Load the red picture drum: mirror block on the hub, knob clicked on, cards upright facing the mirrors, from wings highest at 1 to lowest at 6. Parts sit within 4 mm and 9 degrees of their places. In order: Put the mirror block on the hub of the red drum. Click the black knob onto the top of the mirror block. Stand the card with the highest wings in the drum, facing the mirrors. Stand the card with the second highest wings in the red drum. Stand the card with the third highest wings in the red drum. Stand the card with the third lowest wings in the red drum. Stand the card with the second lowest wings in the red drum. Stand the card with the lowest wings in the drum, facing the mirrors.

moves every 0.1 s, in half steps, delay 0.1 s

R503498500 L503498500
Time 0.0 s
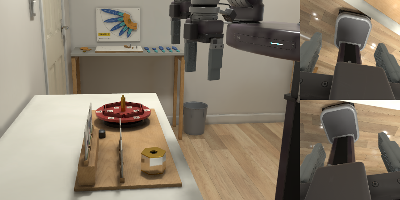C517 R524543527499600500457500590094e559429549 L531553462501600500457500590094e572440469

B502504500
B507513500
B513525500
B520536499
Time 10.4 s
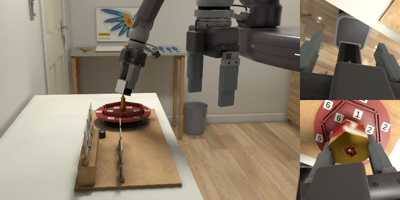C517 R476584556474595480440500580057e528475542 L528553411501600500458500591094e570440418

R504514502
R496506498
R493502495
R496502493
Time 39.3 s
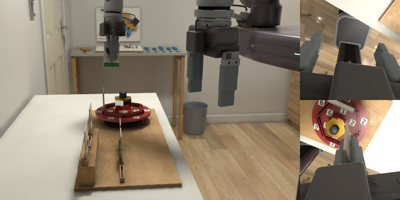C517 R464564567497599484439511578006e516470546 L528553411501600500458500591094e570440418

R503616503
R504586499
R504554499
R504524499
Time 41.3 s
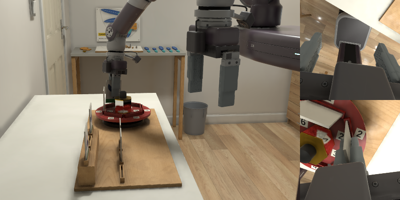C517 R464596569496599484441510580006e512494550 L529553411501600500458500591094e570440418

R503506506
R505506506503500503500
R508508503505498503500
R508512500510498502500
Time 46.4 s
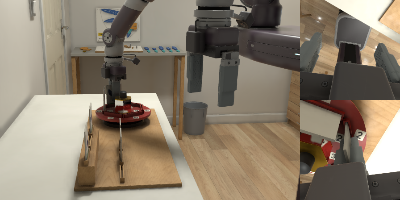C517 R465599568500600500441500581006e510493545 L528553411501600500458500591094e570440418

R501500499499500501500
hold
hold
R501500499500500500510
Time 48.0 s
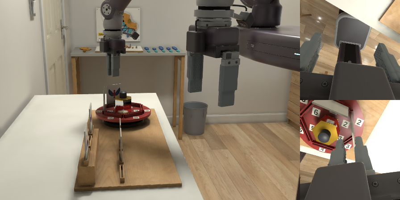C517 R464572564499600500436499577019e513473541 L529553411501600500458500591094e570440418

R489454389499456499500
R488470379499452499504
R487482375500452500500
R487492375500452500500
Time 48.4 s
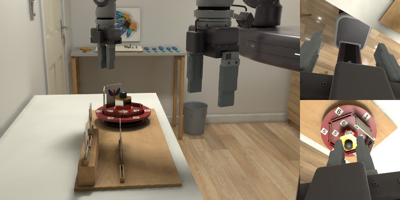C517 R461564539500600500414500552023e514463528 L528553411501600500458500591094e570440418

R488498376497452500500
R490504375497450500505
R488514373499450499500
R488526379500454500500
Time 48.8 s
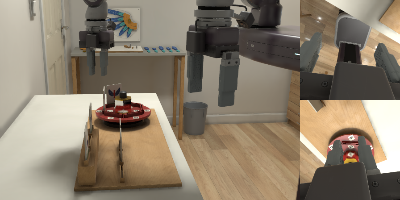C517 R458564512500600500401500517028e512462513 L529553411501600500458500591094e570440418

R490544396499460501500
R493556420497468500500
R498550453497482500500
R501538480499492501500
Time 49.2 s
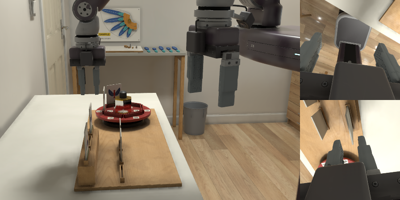C517 R455574492501600501400501490028e508471500 L528553411501600500458500591094e570440418

R502520493
hold
hold
R503516503499500501496
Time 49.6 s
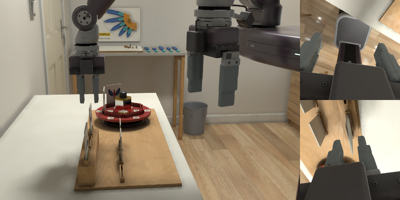C517 R455578491500600500401501488028e507475499 L529553411501600500458500591094e570440418

R504536507
R504556504
R504568502
R503558500501502501500
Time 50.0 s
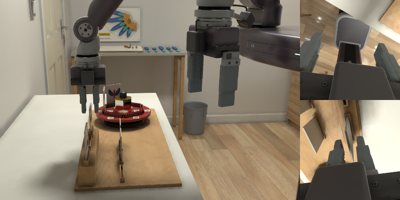C517 R455588491500600499401500488024e505480499 L529553411501600500458500591094e570440418

R503540500501502501491
R504518499
R504504499
R501498499
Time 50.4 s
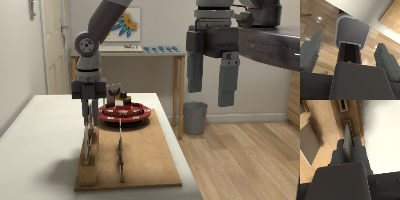C517 R456596492500600500401500489015e503488499 L528553411501600500458500591094e570440418

hold
R503498500500500500485
R503498500
hold
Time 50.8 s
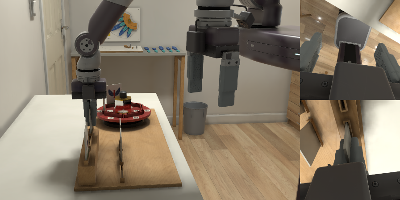C517 R455596491500600500401500489007e503488499 L528553411501600500458500591094e570440418

hold
hold
hold
hold
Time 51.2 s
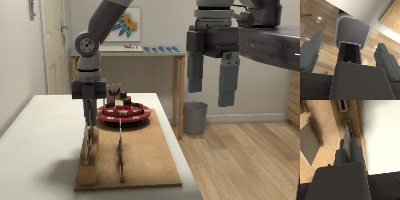C517 R455596491500600500401500489006e503488499 L529553411501600500458500591094e570440418

R503482500
R503462500
R503432503500502500500
R505406509500506500500
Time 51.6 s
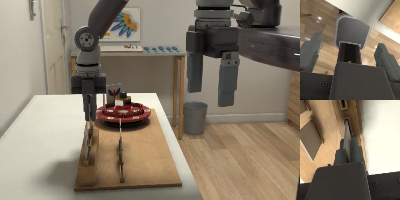C517 R455590492500600500401500489006e504485499 L528553411501600500458500591094e570440418

R510388520500516500500
R515380535499528501500
R522386558499544501500
R528400577499558501500
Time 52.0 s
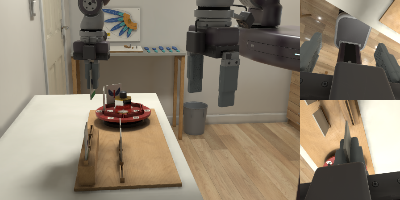C517 R458566498498600499400498506006e511466503 L529553411501600500458500591094e570440418

R533418594497572503500
R538440605496582501500
R542458616494590503500
R542474618494592503500
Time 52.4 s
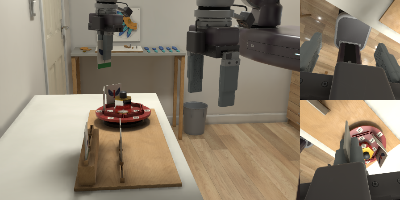C517 R465550519494600497419497558006e521451514 L529553411501600500458500591094e570440418

R543488620493592504500
R543498623491594502500
R543512620490592501500
R542526618490590501500
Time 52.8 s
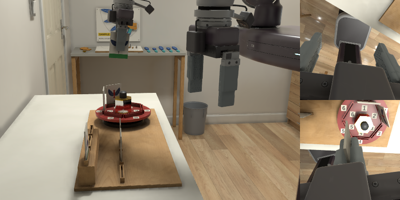C517 R474549546489599496476501597006e529446527 L529553411501600500458500591094e570440418

R540550607491582502500
R533576591491570502500
R524600562494550503500
R515616535499528501500
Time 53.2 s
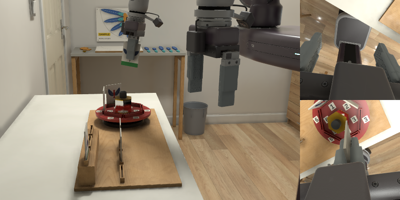C517 R481563567485599494531510594006e529453542 L529553411501600500458500591094e570440418

R511616515500512500500
R507608505
R504578499
R504548499
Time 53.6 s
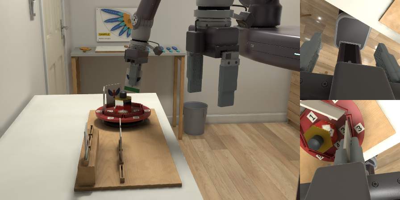C517 R483587571486599494539511591006e523471550 L528553411501600500458500591094e570440418

R504522499
hold
hold
hold
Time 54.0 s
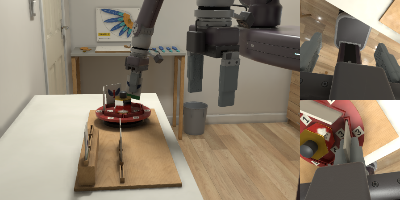C517 R483592571485599495539511591006e522476551 L529553411501600500458500591094e570440418

R501498499
hold
R500498497
hold
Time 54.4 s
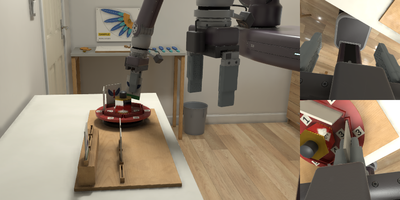C517 R482592571485599495539511591006e522476551 L528553411501600500458500591094e570440418

hold
hold
hold
hold
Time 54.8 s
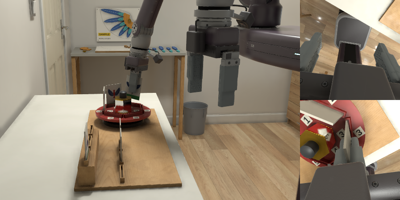C517 R482592570485599495539511591006e522477551 L528553411501600500458500591094e570440418

hold
hold
hold
R503506497501504501500
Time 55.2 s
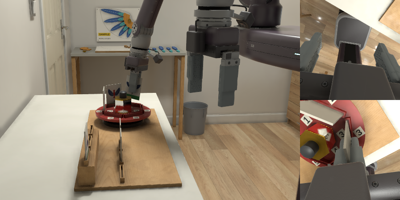C517 R482592570485599495539511591006e522477551 L528553411501600500458500591094e570440418

R505514493503506503500
R503514495
R503508497
R503504497
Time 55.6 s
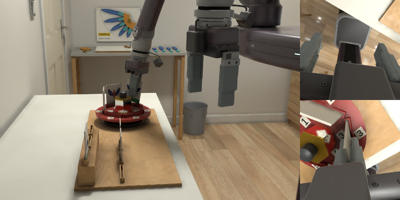C517 R482595569484599496541510591006e521478550 L528553411501600500458500591094e570440418

R502500496
R501500499
R504502502
R507502505
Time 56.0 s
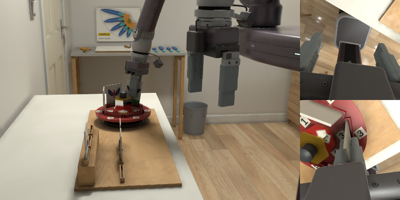C517 R482595569484599496541510590006e521479550 L529553411501600500458500591094e570440418

R508502506
R508504503503500500500
R507502499506500497500
R504504496508500490500
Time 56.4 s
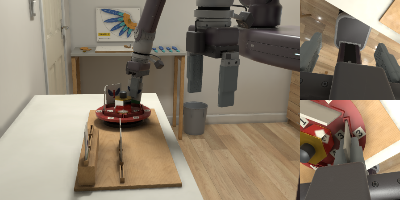C517 R483596570483599497541510590007e522479551 L528553411501600500458500591094e570440418

R500508494506500486500
R499512496504500483500
R496510498501500480500
R497504500501500486500
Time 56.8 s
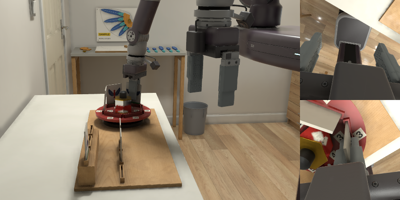C517 R482598569495600500542502591006e517481549 L528553411501600500458500591094e570440418

hold
R503496500
hold
hold
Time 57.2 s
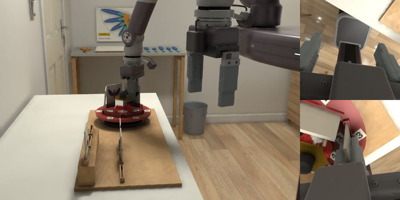C517 R482599569499600501543500590006e515483548 L529553411501600500458500591094e570440418

hold
hold
hold
R503496500
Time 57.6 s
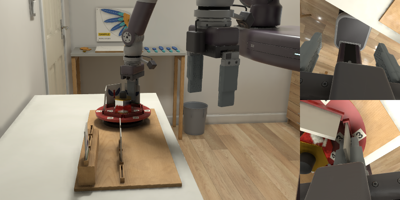C517 R482599569499600501543500590006e515483548 L528553411501600500458500591094e570440418

hold
hold
hold
hold
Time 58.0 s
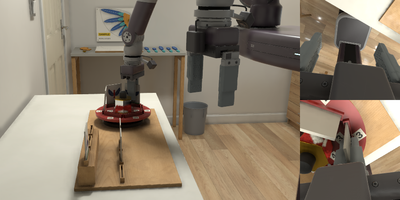C517 R482599569499600501543500590006e515483549 L528553411501600500458500591094e570440418

R503498500500500500510
hold
R503494500
R501482499
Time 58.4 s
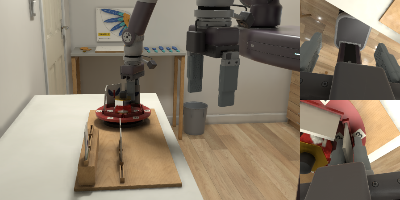C517 R482599569499600500543500590016e515483549 L529553411501600500458500591094e570440418

R501466499
R503438497
R503412497500498500500
R502392490500492500500
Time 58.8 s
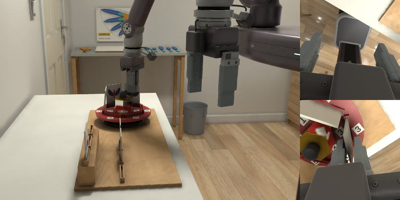C517 R482588569499600501542500591016e517476548 L528553411501600500458500591094e570440418

R500384476500480500503
R497398443500456500500
R495420413499432499500
R494448398500418497500
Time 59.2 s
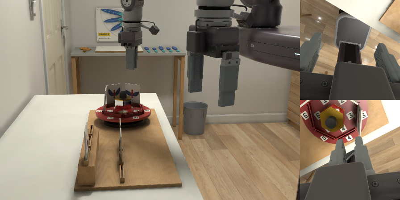C517 R481566561498600501519499598019e523458540 L529553411501600500458500591094e570440418

R493468391500412497504
R495484389499410499500
R496492388497408500500
R496502388497410500500
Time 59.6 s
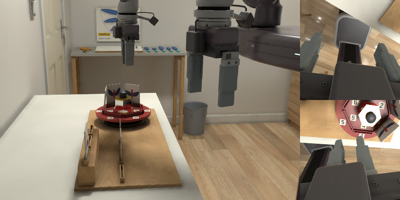C517 R479560537499600501454498589023e524450526 L528553411501600500458500591094e570440418

R496510388499410499504
R495522386499408499500
R493536388497410500500e469522439 Le500502500
R496558396497418500500
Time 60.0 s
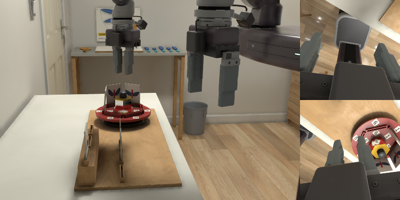C517 R478564513500600501408499540027e522451513 L529553411501600500458500591094e570440418

R498578411497428500500
R501590435499446501500
R501592459499466501503
R503572479499484501500
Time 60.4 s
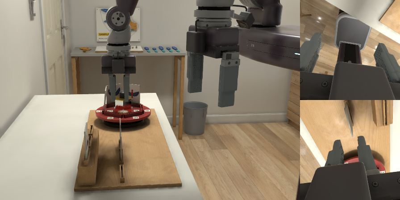C517 R476581496500600501400500493027e513462501 L528553411501600500458500591094e570440418

R503546492
R503520497
hold
R503500500
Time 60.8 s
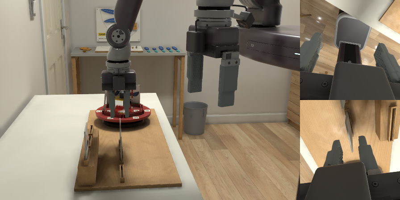C517 R476590494500600500401500489030e509471499 L529553411501600500458500591094e570440418

hold
hold
hold
R501516499500500500494
R503536497
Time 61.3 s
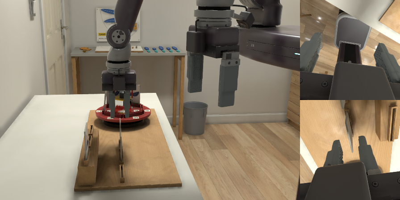C517 R476590494500600500401500489030e509472499 L528553411501600500458500591094e570440418

R503556497
R503568500
R503560500
R503540500499500501491
